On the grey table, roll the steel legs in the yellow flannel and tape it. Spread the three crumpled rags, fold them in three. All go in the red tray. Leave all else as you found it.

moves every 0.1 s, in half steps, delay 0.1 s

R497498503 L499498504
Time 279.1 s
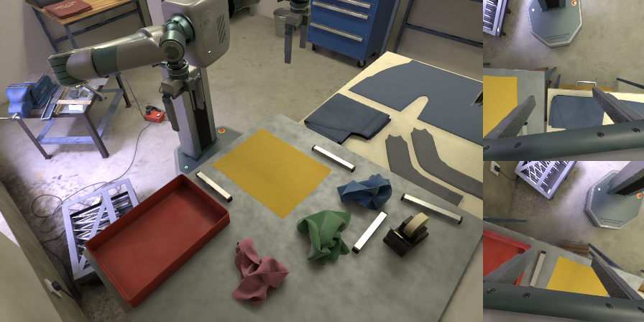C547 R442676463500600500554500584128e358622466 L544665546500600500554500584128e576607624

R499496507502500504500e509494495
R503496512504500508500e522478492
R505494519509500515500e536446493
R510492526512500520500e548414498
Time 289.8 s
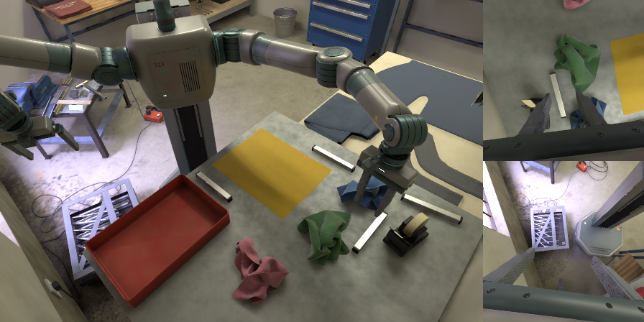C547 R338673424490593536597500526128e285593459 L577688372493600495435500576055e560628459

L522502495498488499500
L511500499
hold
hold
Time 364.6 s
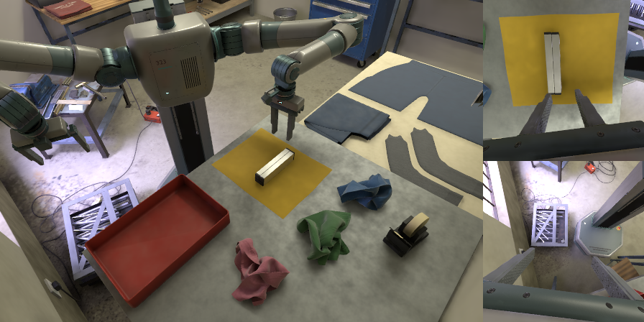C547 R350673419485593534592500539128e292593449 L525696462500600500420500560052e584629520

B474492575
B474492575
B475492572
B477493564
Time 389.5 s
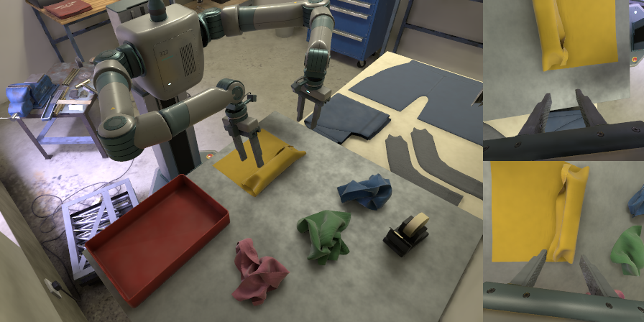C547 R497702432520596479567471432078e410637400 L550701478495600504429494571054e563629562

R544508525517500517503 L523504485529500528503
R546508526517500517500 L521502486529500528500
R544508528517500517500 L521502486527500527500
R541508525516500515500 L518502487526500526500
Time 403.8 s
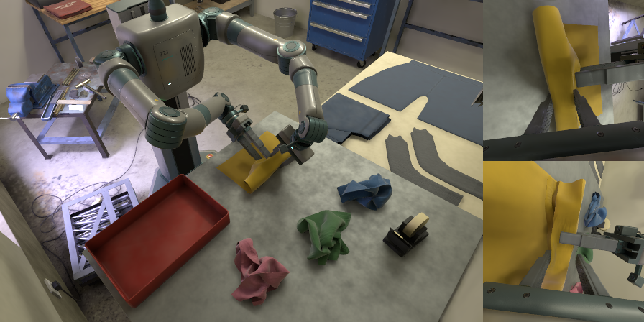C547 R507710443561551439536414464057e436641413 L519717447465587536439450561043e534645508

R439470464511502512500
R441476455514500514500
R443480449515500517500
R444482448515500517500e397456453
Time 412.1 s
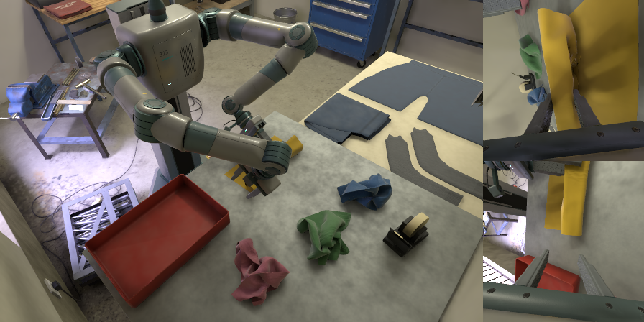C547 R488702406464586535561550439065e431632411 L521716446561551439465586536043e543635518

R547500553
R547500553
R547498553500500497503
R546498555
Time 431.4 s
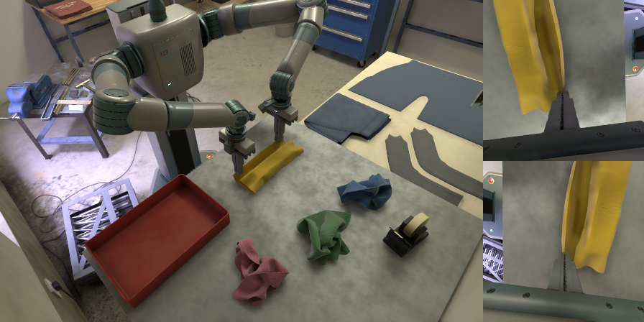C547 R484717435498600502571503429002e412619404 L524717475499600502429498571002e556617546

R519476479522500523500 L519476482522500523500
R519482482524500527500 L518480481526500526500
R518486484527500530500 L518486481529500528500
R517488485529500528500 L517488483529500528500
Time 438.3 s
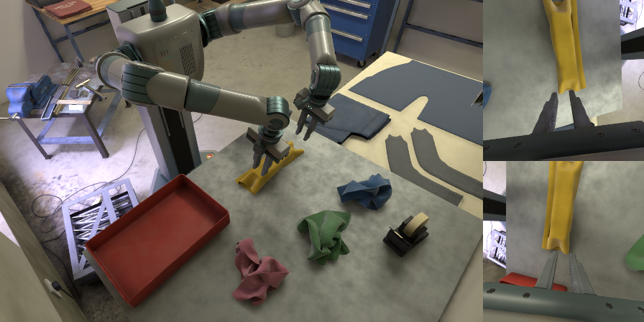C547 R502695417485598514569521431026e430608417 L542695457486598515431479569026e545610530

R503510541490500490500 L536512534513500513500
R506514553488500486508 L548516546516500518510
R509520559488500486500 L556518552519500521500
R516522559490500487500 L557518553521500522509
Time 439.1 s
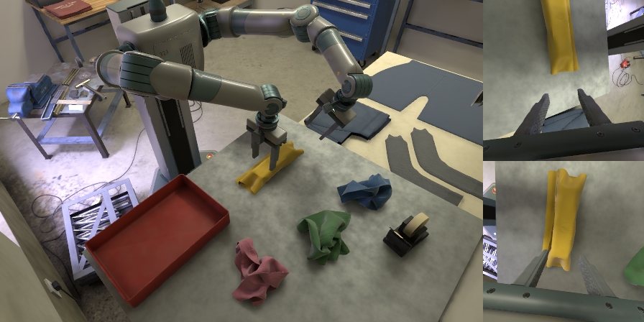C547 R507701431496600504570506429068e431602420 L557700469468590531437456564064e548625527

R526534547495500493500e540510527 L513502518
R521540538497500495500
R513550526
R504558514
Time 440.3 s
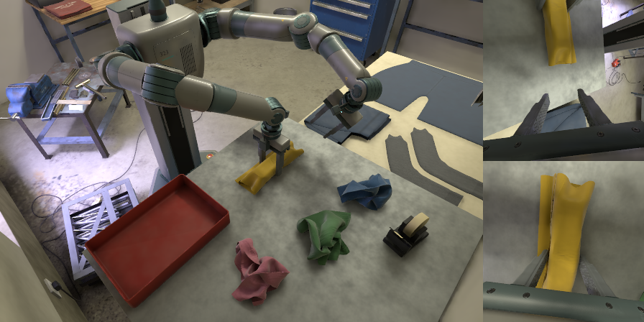C547 R513722441500600500570500429068e440613422 L561701472465587535439450561064e547629524

hold
hold
hold
R498498499 L497498500
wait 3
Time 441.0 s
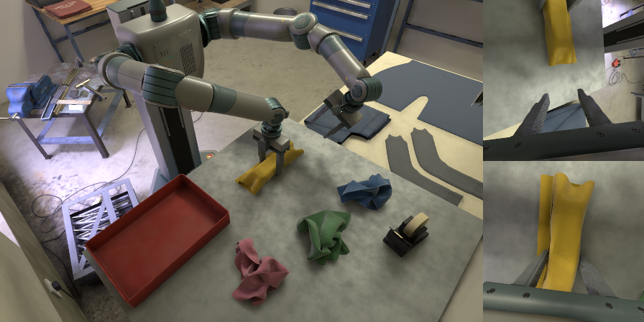C547 R513722441500600500571500429068e440614422 L561701472465587535439450561064e547629524

R497498500500500500492
hold
hold
hold
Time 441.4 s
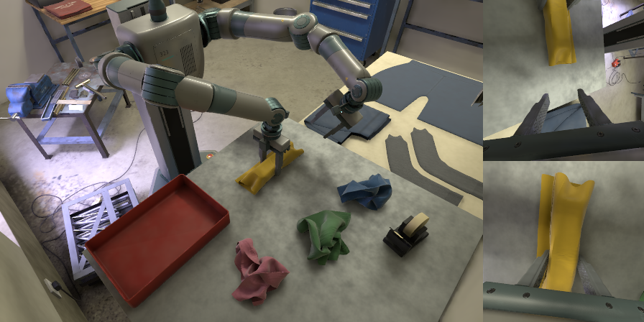C547 R513722441500600500571500429060e440614422 L561701472465587535439450561064e547629524

R499498502500500500490 L496498502
hold
hold
hold
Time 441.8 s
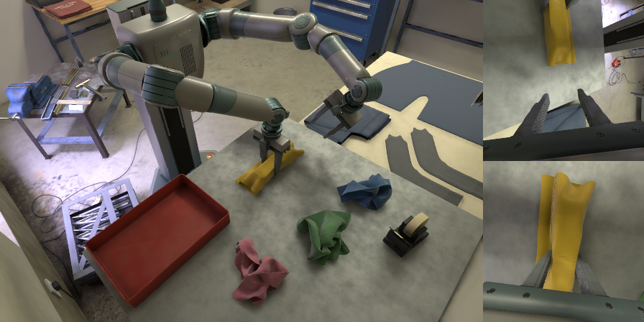C547 R513722441500600500571500429050e440614422 L561701472465587535439450561064e547629524

R497498500500500500490
R497498500500500500490
hold
R497498500500500500490
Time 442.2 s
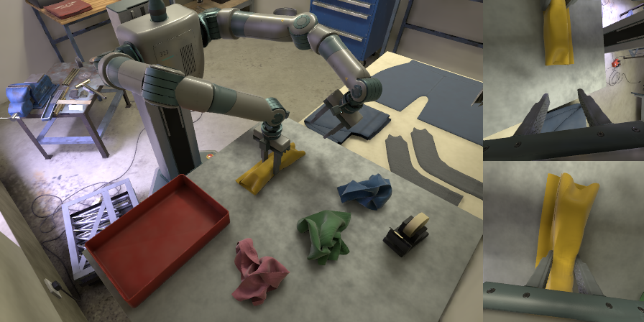C547 R513722441500600500571500429043e440614422 L561701472465587535439450561064e547629524

R497498500500500500490
R499498502500500500490
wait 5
R498490499497500495500
R498482499493500492500
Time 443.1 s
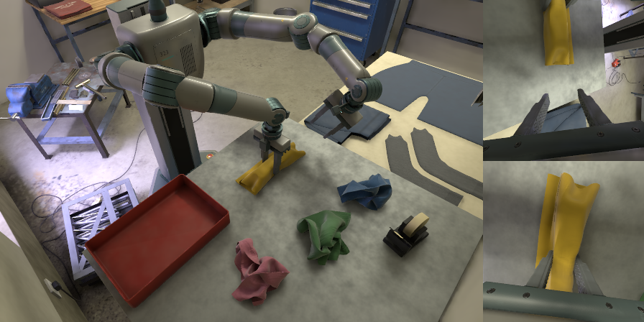C547 R513722441499600500571501429043e440614422 L561701472465587535439450561064e547629524

R500466497488500486500
R500456497485500483500
R500452497482500481500e481454505
R500454500481500479500e480466499
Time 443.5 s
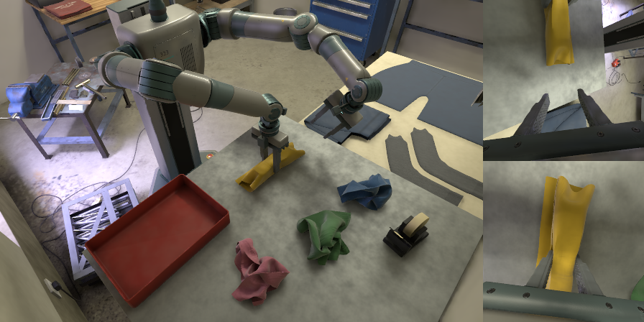C547 R513718440506600495570492429043e438608423 L561702472465587535439450561064e547629524

R500458500481500479500
R500462500481500479500
R500464500482500481500e488476503
R500466500482500481500e488490496
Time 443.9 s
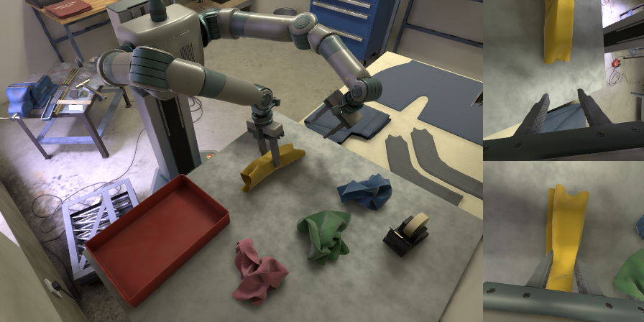C547 R514712440517597483569476431043e435601424 L561701472465587535439450561064e547629524

R500466500482500481500e488492496
R500468500481500479500
R498468499481500479500
R499466502481500479500
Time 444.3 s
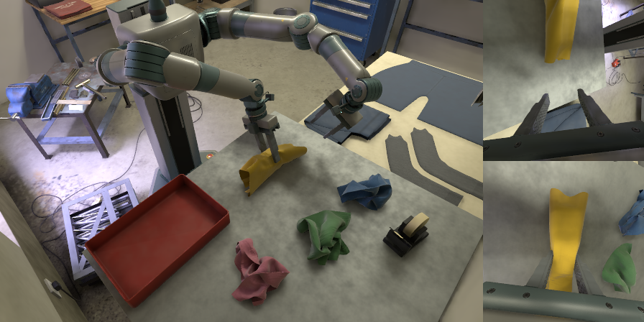C547 R514707439527592473565461435043e433598424 L561702472465587535439450561064e547629524

R497468500482500481500
R499472502484500482500
R497476500487500487500
R499482502490500490500
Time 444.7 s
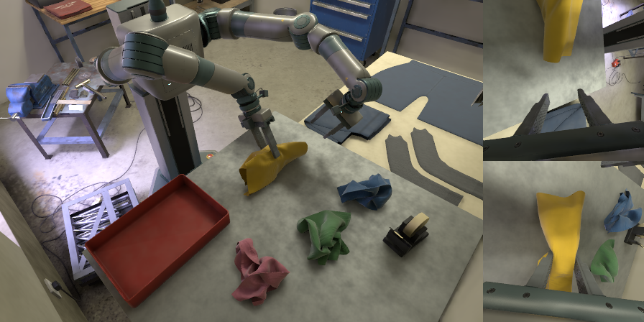C547 R514702439537585463560448440043e432594426 L561701472465587535439450561064e547629524

hold
R497492500
hold
R497494500500500497500
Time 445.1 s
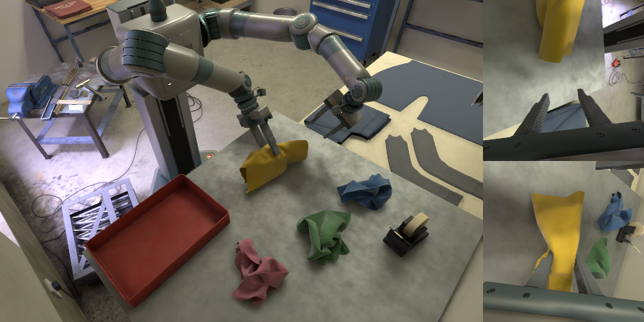C547 R515701439540582459558443442043e433593427 L561702472465587535439450561064e547629524

hold
hold
hold
hold
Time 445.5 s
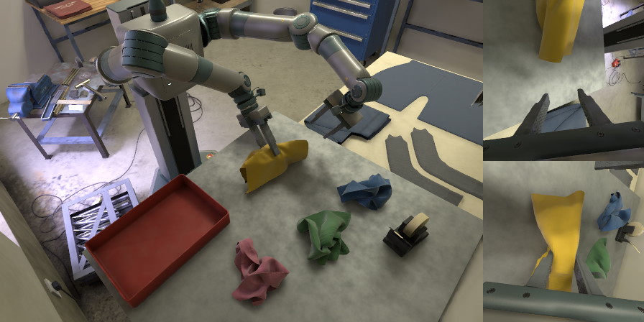C547 R515701439541582459558442442043e432593427 L561702472465587535439450561064e547629524

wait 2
R500498500502500501500
R503502497503500503500
R504504495503500505500
R505504494503500505500e507506501
R505502494505500504500
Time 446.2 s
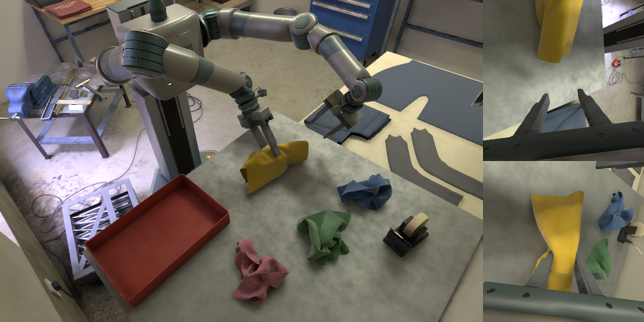C547 R515701439540583461559444441043e433594426 L561701472465587535439450561064e547629524

R507502495505500504500
R505504494505500504500e502520488
R505504494505500504500e501524486
R505504494505500504500e500526484
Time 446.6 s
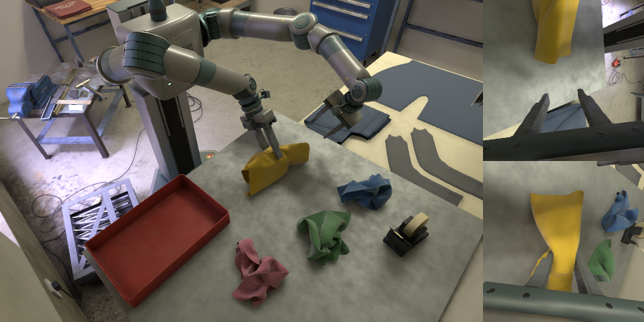C547 R517703437537585463560448440043e433595426 L561701472465587535439450561064e547629524

R505502494506500502500e501526486
R505504494505500504500e501526486
R505504494505500504500e501526486
R505504494505500504500
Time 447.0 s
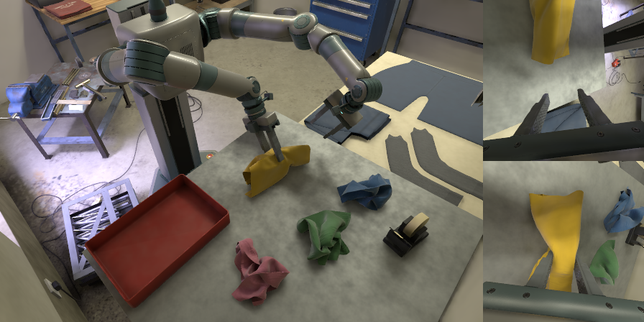C547 R518704436534587465562451438043e433598424 L561702472465587535439450561064e547629524

R504504495505500504500
R504504495505500504500
R504504495506500505500
R505504494506500505500
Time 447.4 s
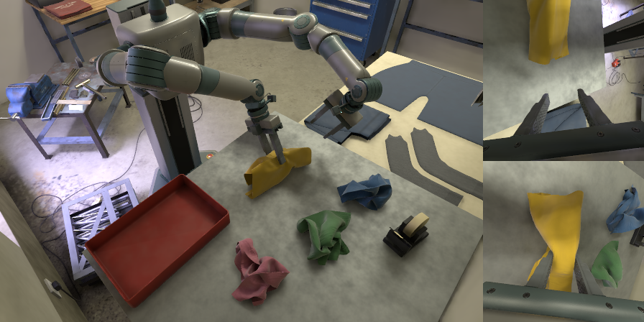C547 R519706435532589468563455437043e433601422 L561702472465587535439450561064e547629524

R504504495506500505500
R504506495506500505500
R504506495506500505500
R504506495506500505500
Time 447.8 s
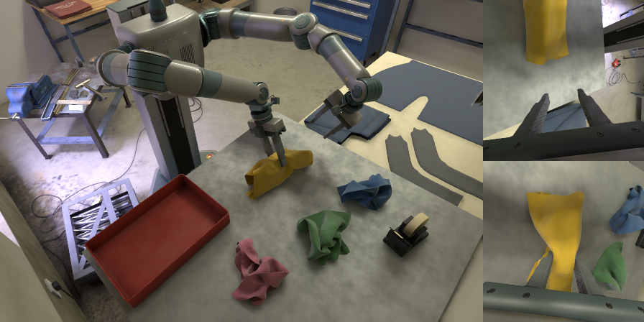C547 R520708434528592472565460435043e434604421 L561702472465587535439450561064e547629524

R504506495506500505500
R504506495506500505500
R503506497506500505500
R504506495506500505500
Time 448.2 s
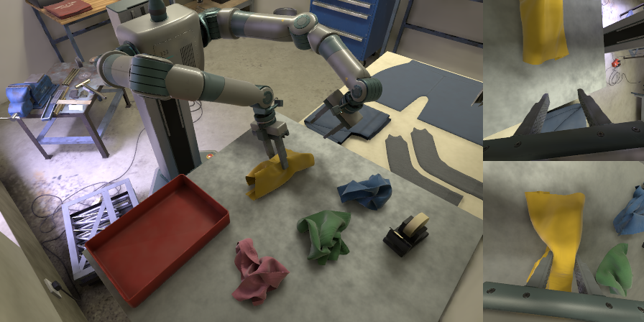C547 R521709433525594475566465434043e434606421 L561702472465587535439450561064e547629524

R503506497506500505500
R504506495507500508500
R503508497507500508500
R503510497507500508500
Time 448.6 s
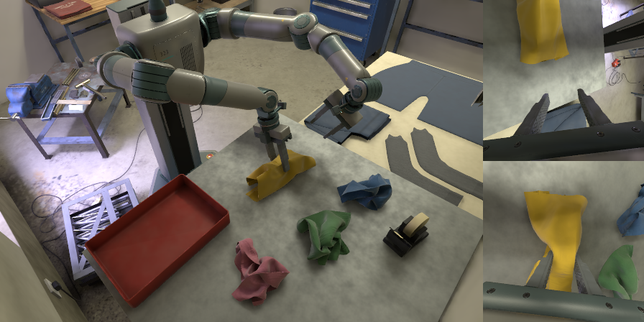C547 R522711432521596479567471432043e436610420 L561701472465587535439450561064e547629524

R503510497505500507500
R503508497507500508500
R501508498507500508500
R500508497507500508500
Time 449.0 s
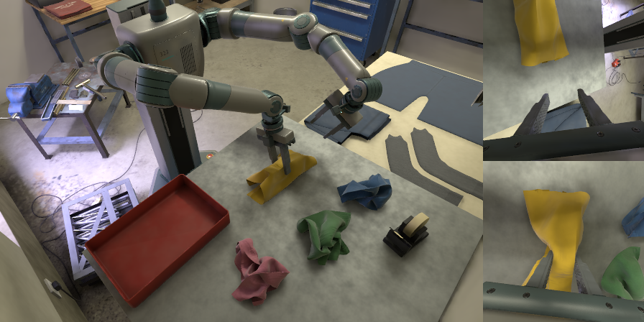C547 R523713431517597483568476431043e437612420 L561702472465587535439450561064e547629524

R501510498507500508500
R501510496507500508500
R500514497507500508500
R500512497507500508500
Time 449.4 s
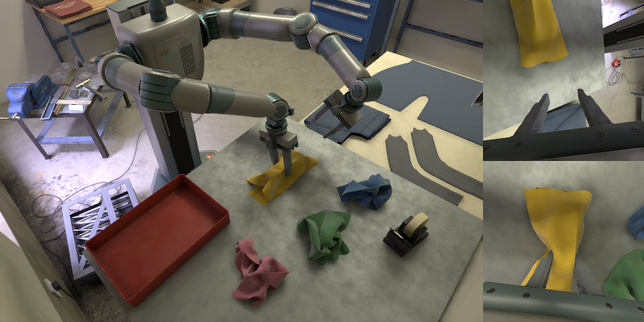C547 R523715430513598487569482430043e438616420 L561701472465587535439450561064e547629524

R501512498507500508500
R500512500508500509500
R500512500508500509500
R498512499508500509500
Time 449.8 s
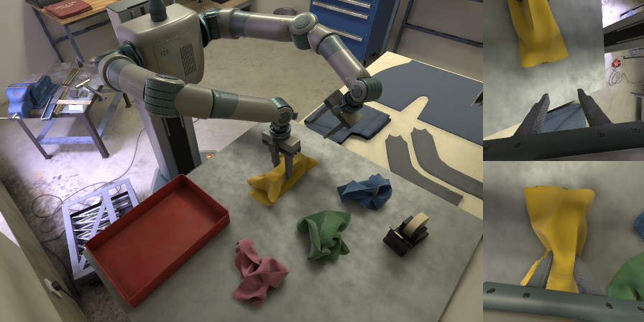C547 R524718430508599492570489430043e440620420 L561702472465587535439450561064e547629524

R497514500507500508500
R497512500507500508500
R499510502507500508500
R496512502507500508500
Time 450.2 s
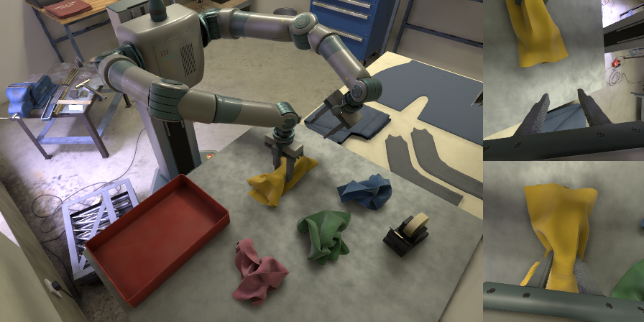C547 R524720430503600497571496429043e442624421 L561701472465587535439450561064e547629524

R496512502
R497500500497500497500
hold
hold
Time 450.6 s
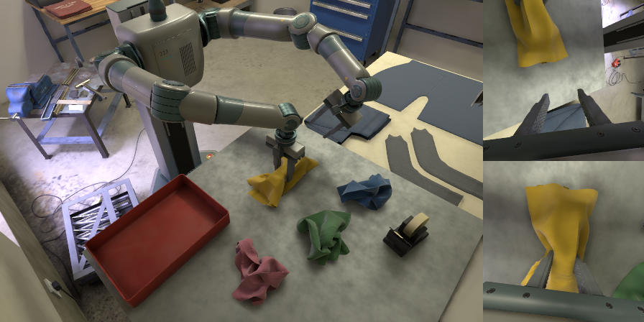C547 R524720430501600498570498429043e443625421 L561701472465587535439450561064e547629524

hold
hold
hold
hold
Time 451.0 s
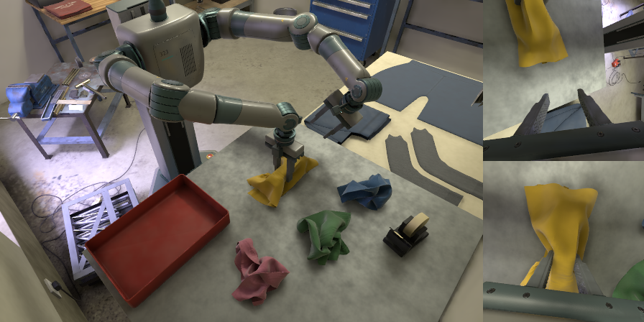C547 R524720430503600497570496429043e442624420 L561701472465587535439450561064e547629524

R497500503
hold
R497502503502500501500
R496504502503500503500
R495506503
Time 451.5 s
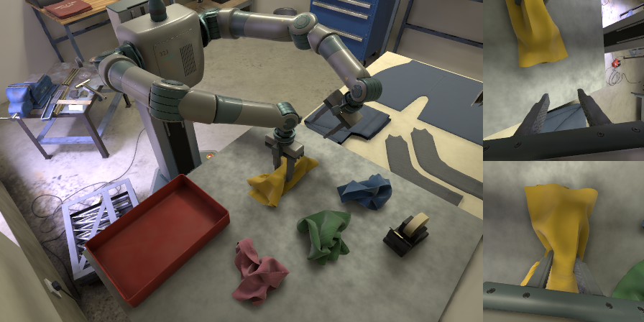C547 R524720430503600497570496429043e442624420 L561701472465587535439450561064e547629524

R495506503505500504500
R495508503
hold
hold
